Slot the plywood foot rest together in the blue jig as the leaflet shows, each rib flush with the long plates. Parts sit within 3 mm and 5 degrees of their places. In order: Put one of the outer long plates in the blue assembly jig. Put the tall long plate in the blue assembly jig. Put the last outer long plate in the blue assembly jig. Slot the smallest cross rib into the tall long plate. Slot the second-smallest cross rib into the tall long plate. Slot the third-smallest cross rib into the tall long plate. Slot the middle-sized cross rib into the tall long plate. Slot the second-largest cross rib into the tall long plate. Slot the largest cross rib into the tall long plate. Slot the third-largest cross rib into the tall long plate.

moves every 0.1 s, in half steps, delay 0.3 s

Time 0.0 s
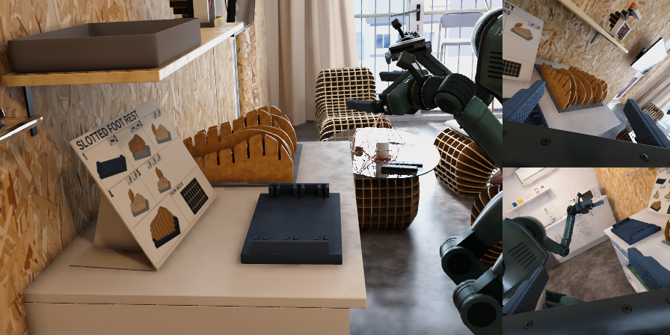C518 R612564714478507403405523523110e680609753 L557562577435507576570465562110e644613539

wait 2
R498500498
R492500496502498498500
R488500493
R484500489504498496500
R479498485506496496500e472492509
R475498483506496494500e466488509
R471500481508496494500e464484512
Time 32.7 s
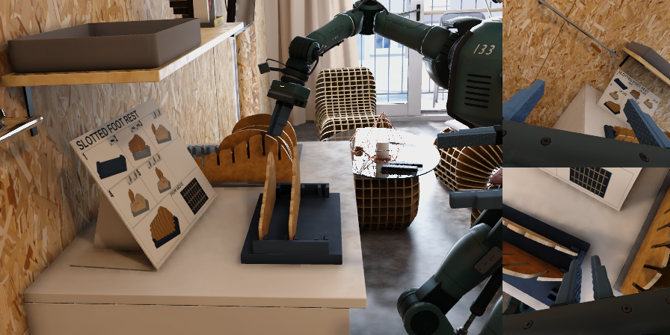C518 R506594617460589478452500588015e576532685 L558562437401507515512465593110e643616467

R485506549501534498500
R488504542500530498500
R491504537500526498500e501512504
R493504531502522500500e499512502
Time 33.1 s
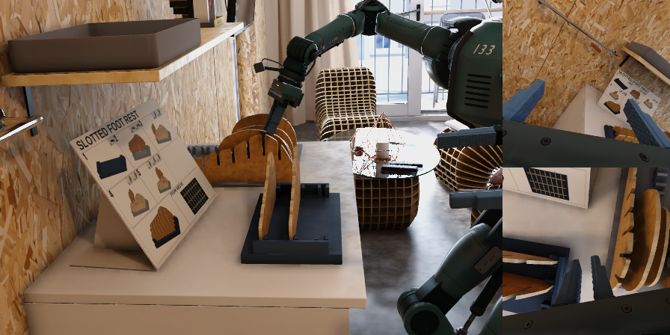C518 R503596628457590490478501598015e578533686 L558562437401507515512465593110e643616467

R492504527502520500500
R494502526500518498500
R494502526500518498500
R495502522500516500500
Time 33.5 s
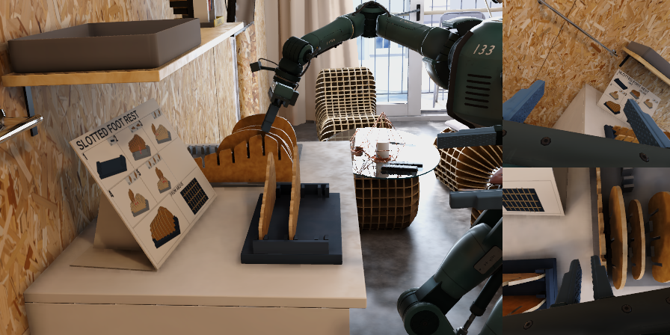C518 R500596636457590498498501600015e579535687 L558562437401507515512465593110e643616467

R497502513500510500500
hold
hold
hold
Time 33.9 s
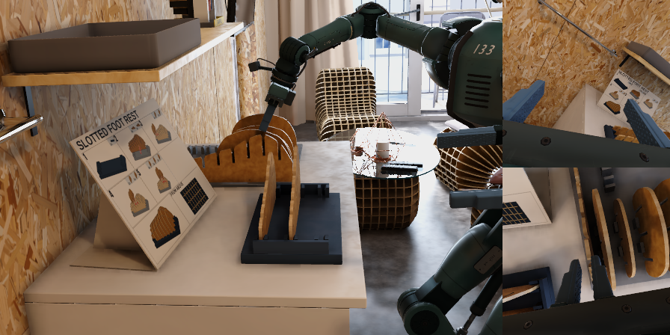C518 R499597641458591504511501599015e579535687 L558562437401507515512465593110e643616467

R492510500
R486520501502500500500
R484528502
R486530501
R486528501
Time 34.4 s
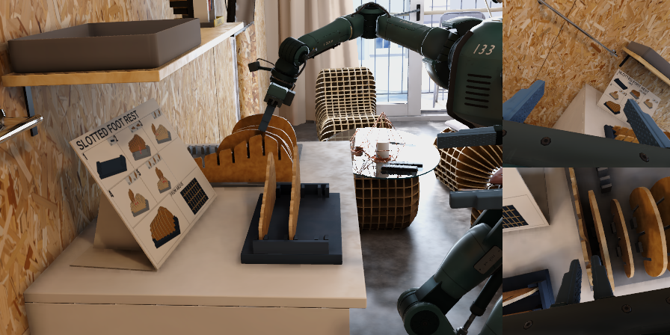C518 R498598642458591504513501599015e578535687 L558562437401507515512465593110e643616467

R488526501
R492518502
R496512501
hold
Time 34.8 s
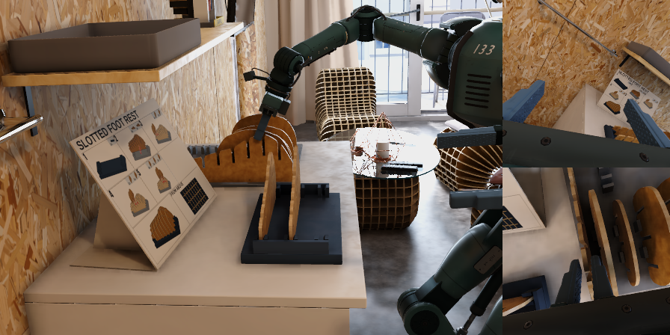C518 R495604642459591505513500599015e575537685 L558562437401507515512465593110e643616467

hold
R500500500500500500485
hold
hold
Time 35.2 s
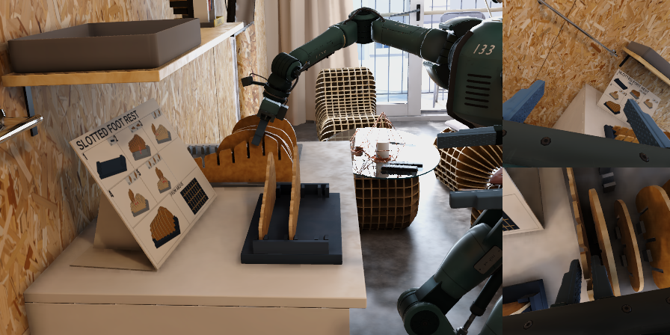C518 R494607643458591505513500599015e574538685 L558562437401507515512465593110e643616467

hold
R500496500
R500484500
R500470500
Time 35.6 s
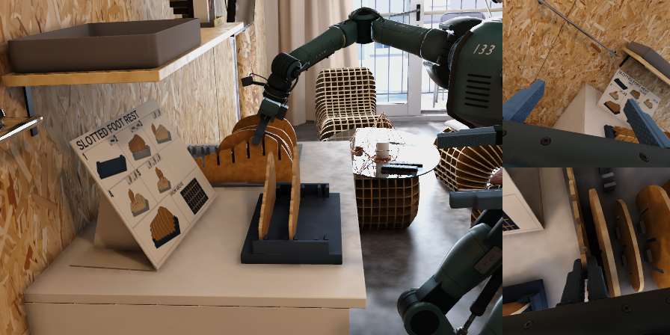C518 R494607643458591505513500599006e574538685 L558562437401507515512465593110e643616467

R500462500
R500460500
R500462500e506484501
R500466500e506484501
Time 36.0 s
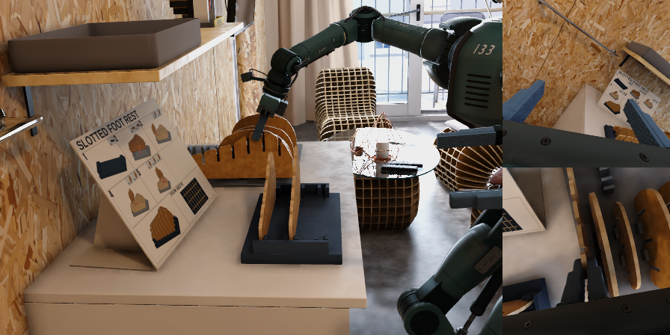C518 R494602643459591505513500599006e575537685 L558562437401507515512465593110e643616467

R500480500500500502500e504488499
Re502496500
hold
hold
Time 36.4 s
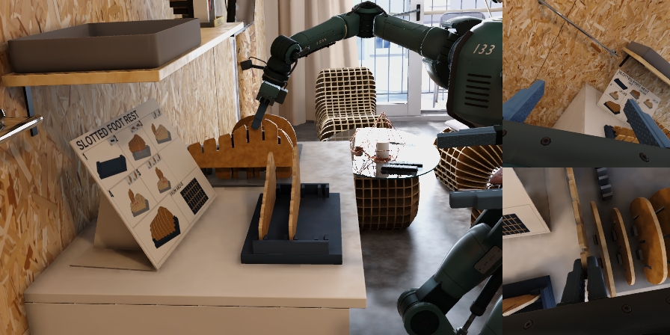C518 R494595643459591505513500599006e576534685 L558562437401507515512465593110e643616467

R518486498500494500500
R537472493502490500500
R549460490502486500500
R554456485501482498500
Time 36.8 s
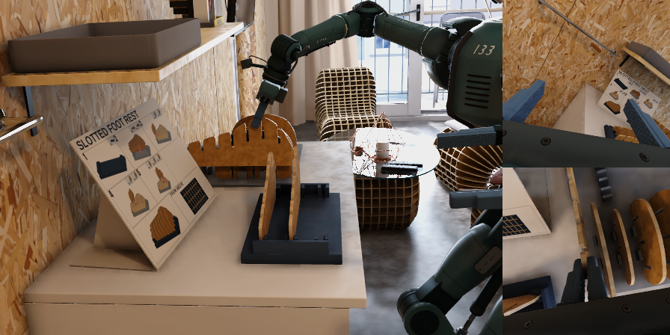C518 R494595643458591505512500599006e576534685 L558562437401507515512465593110e643616467

R562450477501474498500
R568442465502468500500
R561442454500464500500
R549448447500462500500
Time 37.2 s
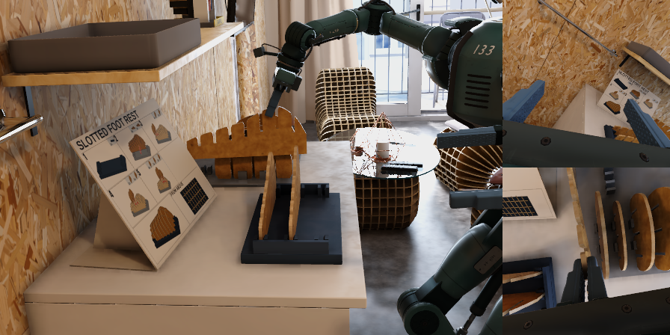C518 R505587640459591501500499600006e583533689 L558562437401507515512465593110e643616467

R537454442498462500500
R533458441498462500500e498478492
R528460438496462501500
R522464437496464501500
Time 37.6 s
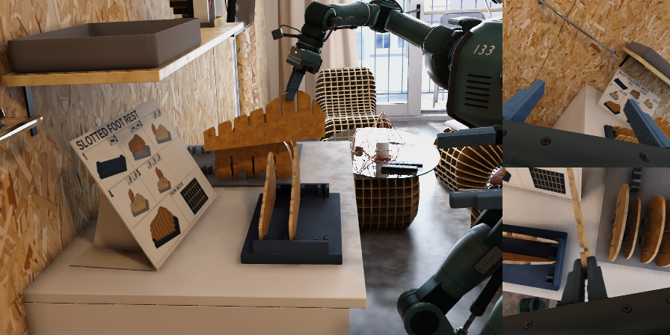C518 R518574629460591489470498595006e588532692 L558562437401507515512465593110e643616467

R520468438496464501500
R518472438498462500500
R518476438498462500500
R518482438496464501500
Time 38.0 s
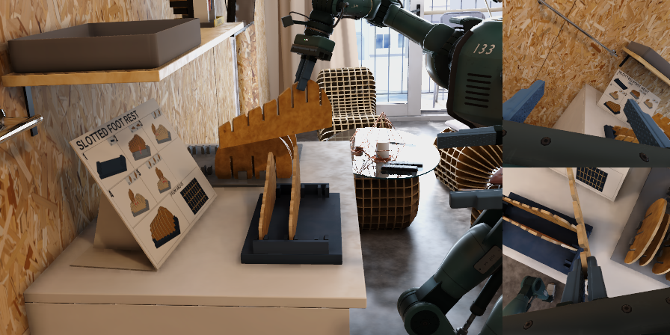C518 R524566615464591477445500584006e586527689 L558562437401507515512465593110e643616468

R516490440496464501500e480484476
R516496440498462500500
R515506443500462500500
R515520445502464500500
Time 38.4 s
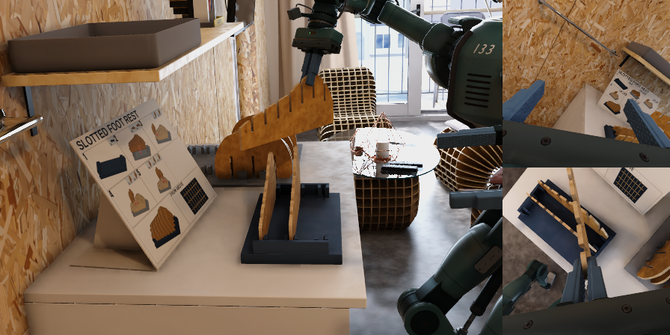C518 R528562602472590467424501565006e581524685 L558562437401507515512465593110e643616467

R512536448504464499500
R510548448504464499500
R508560449504464499500
R507570453506466501500
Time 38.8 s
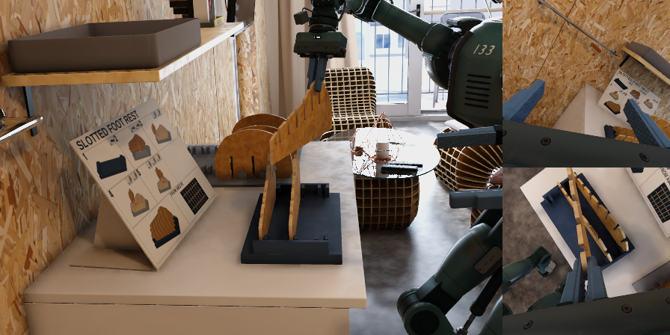C518 R531565591481591462411500545006e576523680 L558562437401507515512465593110e643616467

R506572464506472501500
R504566474504480501500e473516474
R502558483500488500500e482516484
R502550491500494500500
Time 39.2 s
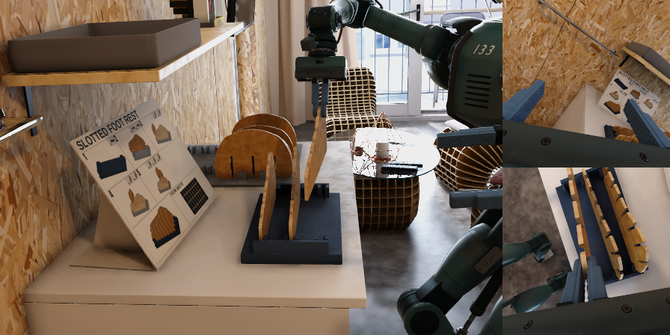C518 R532579581492593463402499520006e566526672 L558562437401507515512465593110e643616467

R500528498
R500508500
hold
hold
